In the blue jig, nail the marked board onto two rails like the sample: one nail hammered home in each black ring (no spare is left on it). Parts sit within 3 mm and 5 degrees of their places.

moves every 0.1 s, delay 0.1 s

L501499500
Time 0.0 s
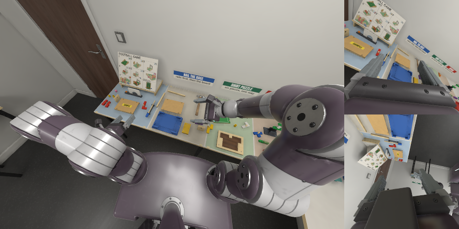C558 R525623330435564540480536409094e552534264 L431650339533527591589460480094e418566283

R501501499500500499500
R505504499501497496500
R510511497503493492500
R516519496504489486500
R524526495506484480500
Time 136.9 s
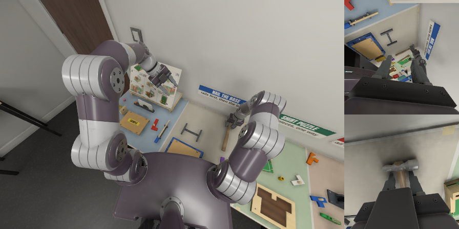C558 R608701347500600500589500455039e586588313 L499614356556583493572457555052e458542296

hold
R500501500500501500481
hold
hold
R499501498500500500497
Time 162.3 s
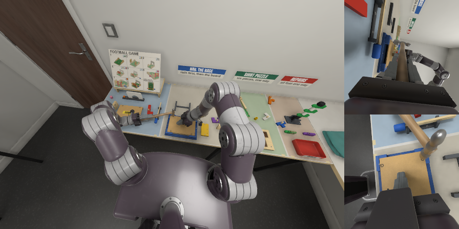C558 R509690349443582508515501599000e544579318 L463677355598499518499400500026e419614323

L496448499506500477500
L497477498503500489500
hold
hold
L501497499
hold
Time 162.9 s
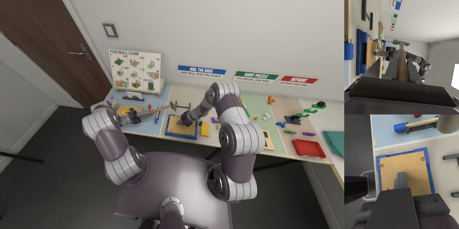C558 R509690349443582508515501599000e544579318 L462665355596480519480402496026e418612323

hold
hold
L501491497501500497500
L501485495502500495500
L501488496
L502503498500500502500
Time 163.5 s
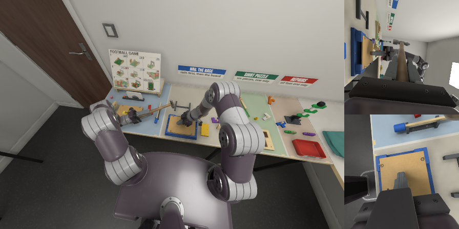C558 R509690349443582508515501599000e544579318 L462661354595476518477403494026e419611323

L507546501495500522500
L504574502492499535500
L502515499499500507500e502503498
L498446498507500474500e502502499
L500483500502500495500e501496499
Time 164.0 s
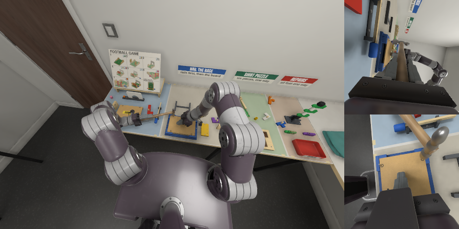C558 R509690349443582508515501599000e544579318 L463669354598489519490401497026e419611322

L500548498494500523500e501501500
L501512499498500505500e501501500
L499446498507500474500
L501483500502500495500
L500548498495500523500
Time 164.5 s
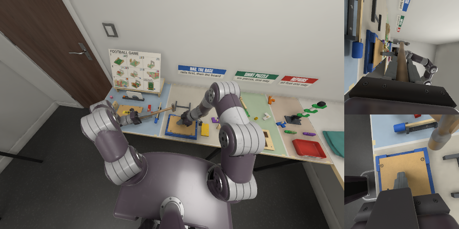C558 R509690349443582508515501599000e544579318 L464670354598492519493400498026e419611322

L501509499499500504500
L499446499507500474500
L500483502502499495500
L500548500495499523500
L501511498499500505500
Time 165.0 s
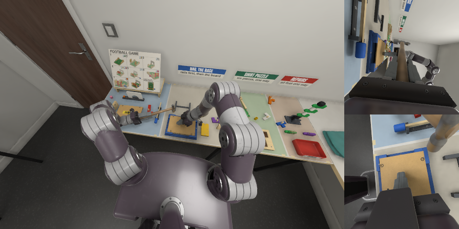C558 R509690349443582508515501599000e544579318 L463678354598506519506400501026e419611322

L499446498507500474500
L501482500502500494500
L500548499494500523500
L501513499499500506500
L497437498508500470500
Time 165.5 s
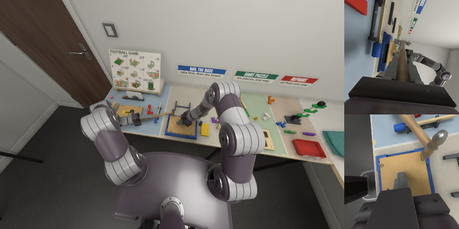C558 R509690349443582508515501599000e544579318 L464677354598501518501400500026e419612322

L495433498508500471500
L496470498504500486500
hold
hold
hold
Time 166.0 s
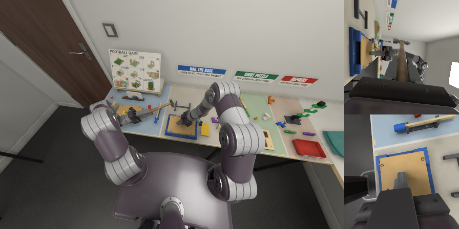C558 R509690349443582508515501599000e544579318 L462661354595476518477403494026e419610322

hold
L503480499500500501500
L506479500498500507500
L508547501493500525500
L502608500491500536500
L501526500498500507500
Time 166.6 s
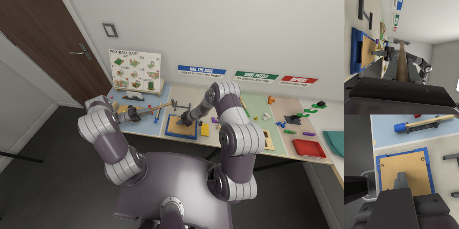C558 R509690349443582508515501599000e544579318 L464672355598502519502400501026e419609323

L500420499507500475490
L502478499502500497490
L499575497494500525490
L501520499498500506500
L500422500506499476500
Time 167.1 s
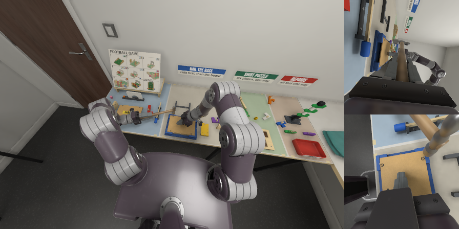C558 R509689349443582508515501599000e544579318 L463679355598506518506400502027e419611323

L501477500501500498500
L499574496495501523500
L501518499499500504500
L500419500506499475490
L502479501501499497490
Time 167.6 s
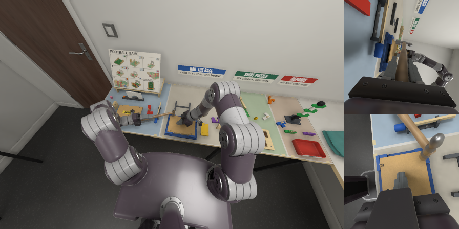C558 R509690349443582508515501599000e545579318 L464670354598498519498400500026e420605322

L499574497494500525490
L500519498499500506500
L499419501507499476490
L502476501501499496490
L500573497494500524490
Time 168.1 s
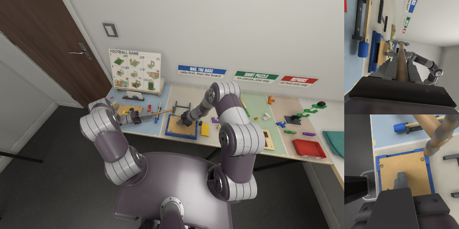C558 R509690349443582508515501599000e545579318 L464661355598490519490401498026e420605322

L501520498498500506500
L500419499507500476500
L502476500502500498500
L500573496494501523500
L501520499498500505500
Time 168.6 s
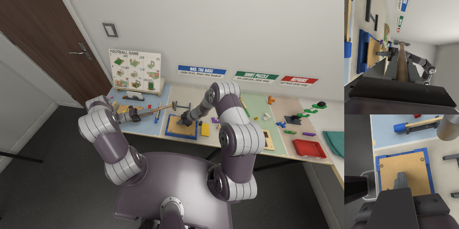C558 R509690349443582508515501599000e544579318 L464673355598503518503400501026e419609323

L498406500508499471490
L498401499508499473490
L499454496504500488490
hold
L499496499
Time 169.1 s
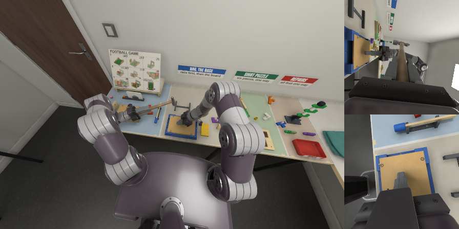C558 R509690349443582508515501599000e544579318 L463652355596481518481402495026e420600322

hold
hold
hold
hold
hold
L500498502499500498500
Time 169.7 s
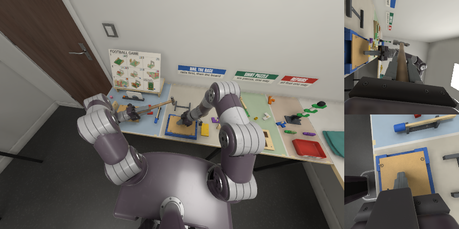C558 R509690349443582508515501599000e544579318 L463652354596480518481402495026e420600321

L501512505496500502500
L505576504492500522500
L502619500491500536500
L501526500499499507500
L500420499506499475490
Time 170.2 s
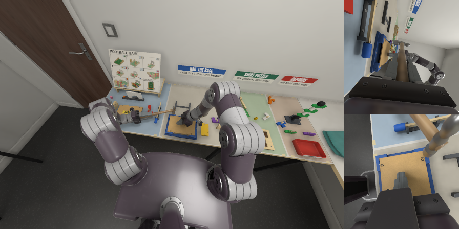C558 R509690349443582508515501599000e544579318 L464680356598508518508400504029e419610323

L502479500501499497490
L499574496495500525490
L500520499499500506500
L499420502506499476500
L501476500501500498500
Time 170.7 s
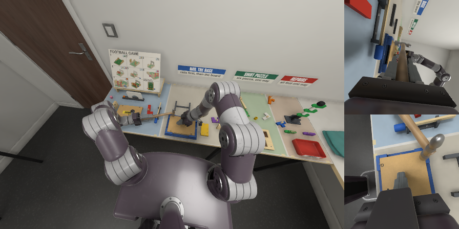C558 R509690348443582508515501599000e545579317 L464671356598499520498400502026e420605322

L500574493495502523500
L501520498499500505500
L500419502506499475500
L502476501501500498500
L500573495495501523500
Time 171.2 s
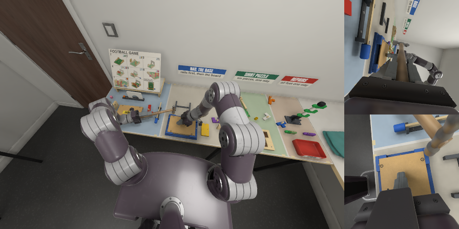C558 R509690349443582508515501599000e545579318 L464662356598491520491400500026e420605322

Re500501499 L501519498499500505500e501511498
L499419501506499475490
L502476501501499496490
L500574496494500525490
L501519498498500506500
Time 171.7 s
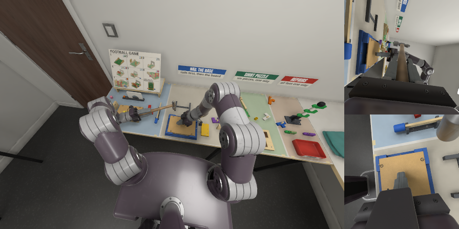C558 R509690349443582508515501599000e544579318 L464673356598502519501400503026e419611323

L499419501506499475500
L501474501502500498500
L500572494495502523500
L501519498499500505500
L499418502506498475500
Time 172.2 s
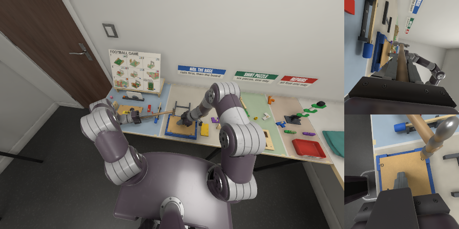C558 R509690349443582508515501599000e544579318 L463681356598506518506400504027e419612323

L501474502501499497500
L500573495495501523500
L501519498499500505500
L500419501506499475500
L502475500501500497500
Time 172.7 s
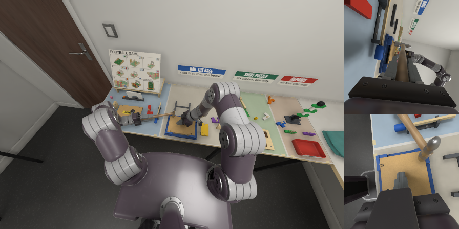C558 R509690348443582508515501599000e545579317 L464672356598499520499400502026e420605322

L500574494495501523500
L501517498499500504500
L498405501507499471500
L497399502507499474500
L499453496
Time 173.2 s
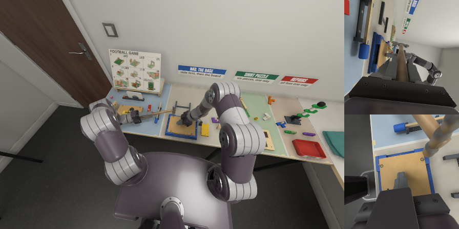C558 R509690348443582508515501599000e545579317 L463657356597486520485401499026e421601321

hold
hold
hold
hold
hold
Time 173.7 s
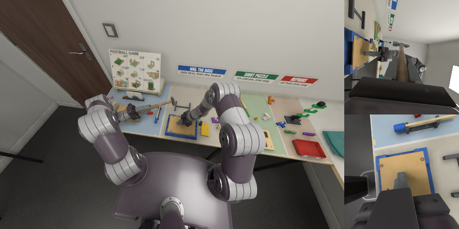C558 R509690349443582508515501599000e544579317 L463653356596480519480402498026e420601321

hold
L500499502499501498500
L500513505498501502500
L504576503494501522500
L502618498492500536500
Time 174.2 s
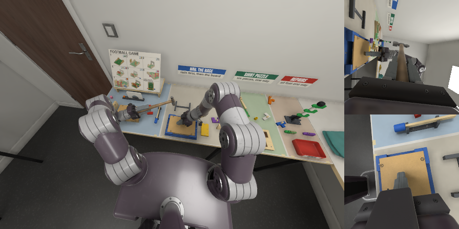C558 R509690349443582508515501599000e544579318 L463658358597486519486401501026e420607323

L502526499498499507500
L500420501505498475490
L502478499501500496490
L500577494495501526490
L500519499499500506500
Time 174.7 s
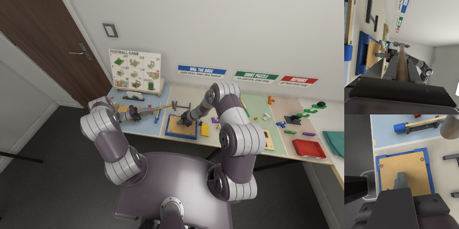C558 R509690349443582508515501599000e544579318 L463674358598501518500400505026e419612324

L499418502505499475500
L501476501501500498500
L500574493495502523500
L501520498499500505500
L499418503506498475490
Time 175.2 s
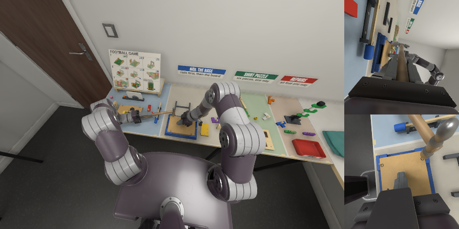C558 R509690349443582508515501599000e544579318 L463682357598508517507400506029e419612324

L502476501501499496490
L500574494495501525490
L501518498499500506500
L499418503505498475500
L501476501501500498500
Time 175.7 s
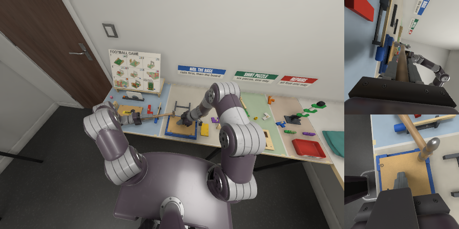C558 R509690348443582508515501599000e545579317 L464672358598499520498400504026e420606323

L500574493495502523500
L501517498499500504500
L499418503506498475490
L502477501501499497490
L500573494495501525490
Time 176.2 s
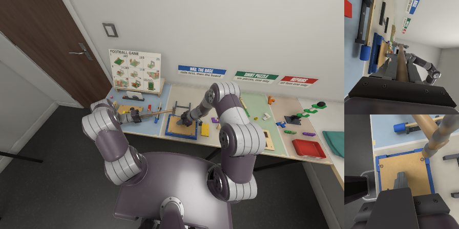C558 R509690349443582508515501599000e545579317 L463663358598489519489401501026e420608323

L501519498498500506500
Re500500500 L499418503505498475500e504473495
L502473502501499497500
L500572493496502523500
L501517498499500504500
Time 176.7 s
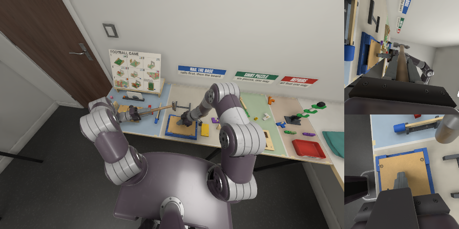C558 R509690349443582508515501599000e544580318 L463675358598502518502400505026e420613323

L499419503505498475500
L502474502501499497500
L501573493495502523500
L501516498499500504500
L498407503507498471500
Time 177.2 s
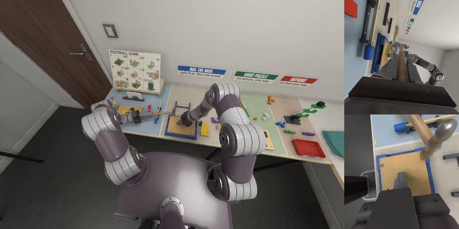C558 R509690349443582508515501599000e544580318 L463682357598507517506400505027e419614323

L497400502507499474500
L499453495504501486500
L499487498501500495500
hold
hold
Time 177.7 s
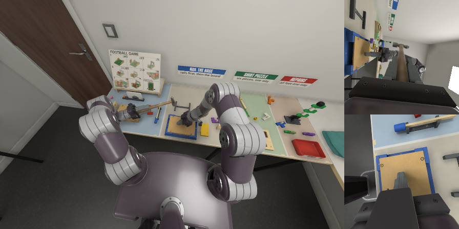C558 R509690349443582508515501599000e544580317 L462654358596480519480402500026e420603322

hold
hold
hold
L501499501500500498500
L502513503498500502500
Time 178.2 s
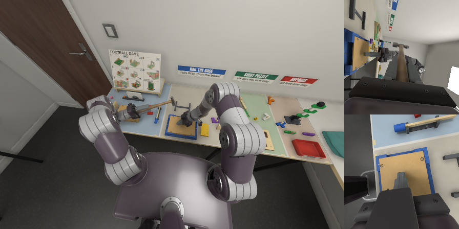C558 R509690349443582508515501599000e544580317 L462654358596480519480402500026e421603322

L506576499494501522500
L502619495492501536500
L502529497498500508500
L500420502505498475500
L501475502502499498500
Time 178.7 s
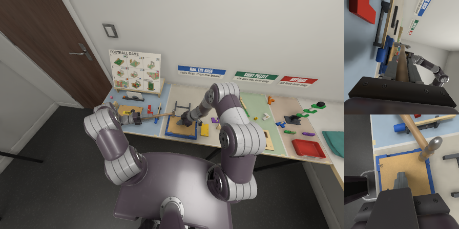C558 R509691348443582508515501599000e545580317 L464674358598499519497400506026e421608322

L499573493496502523500
L500521499498500505500
L499419504505498475500
L502476501502500498500
L501575492496502524500
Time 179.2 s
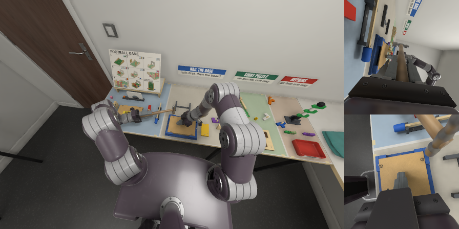C558 R509691348443582508515501599000e545580317 L463664359597491520490401503026e421609323

L500520498499500505500
L498419504505498475490
L502476502501499496490
L500574494495501525490
L501521496498501507500
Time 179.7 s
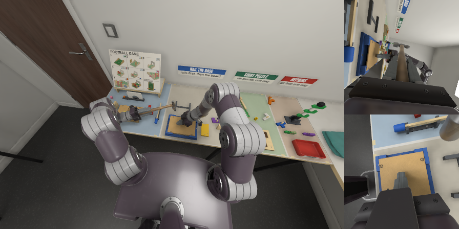C558 R509690349443582508515501599000e544580318 L463675359598501519500400506026e419614324

L499419502505499476500
L501474501502500498500
L500571492496502522500
L501518498499500504500
L500419504505498475500
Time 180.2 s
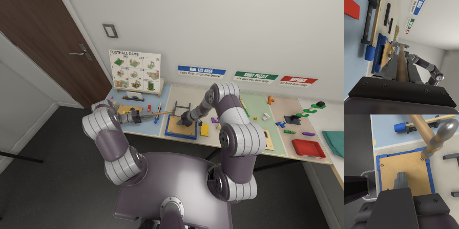C558 R509690349443582508515501599000e544580318 L463682358598506518505400506027e419615324

L501476503501499498500
L500573492495502523500
L501519497499500505500
L499419503505498475500
L502475501501500497500
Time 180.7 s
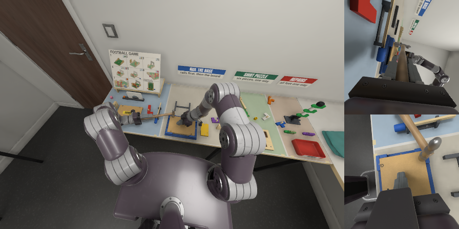C558 R509691348443582508515501599000e545580317 L464674358598499520498400505026e420608323

L501572493496502523500
L502519498499500505500
L499420503505498475500
L501474502501499497500
L500573493495502523500
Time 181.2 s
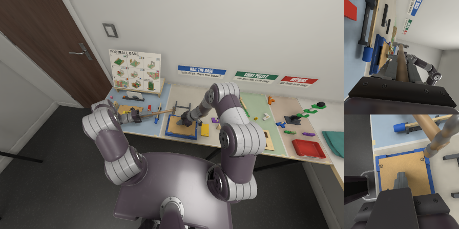C558 R509691349443582508515501599000e545580317 L463665359598492520491400503026e420609323

L501517498499500504500
L498406503506498471490
L498400503506498473490e505462494
L498453499503499488490e503485495
Le501498498
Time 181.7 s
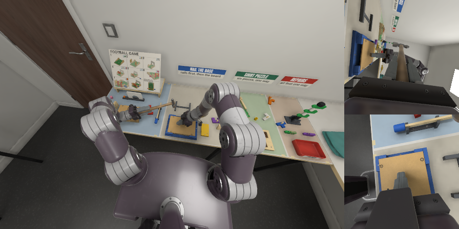C558 R509690349443582508515501599000e544580317 L462655359596481520480402501026e421604322

hold
hold
hold
hold
hold
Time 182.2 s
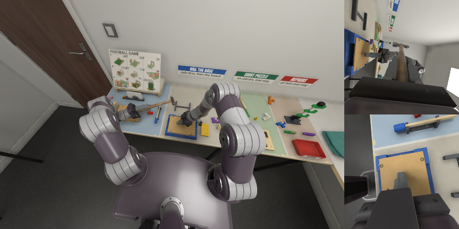C558 R509690349443582508515501599000e544579317 L462654359596480520480402501026e421604322

hold
L499499498
L500512496500501502500
L504575495496501522500
L502619494493501536500
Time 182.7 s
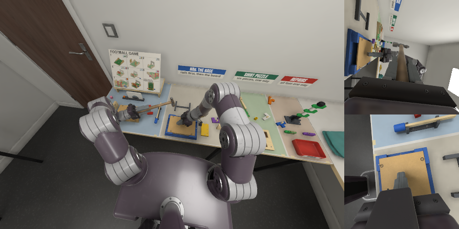C558 R509690349443582508515501599000e544580318 L462667359598494519493400504026e420609323

L502526497498500507500
L500420502505498475490
L502478501501499497490
L500574495495501525490
L501522497498501507500
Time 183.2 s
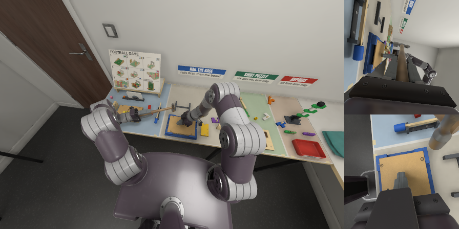C558 R509690349443582508515501599000e544580318 L462682358598508518507400507027e419614323

L499420502505499476500
L501476501502500498500
L500573493496502523500
L501520498499500505500
L499420504505498475500
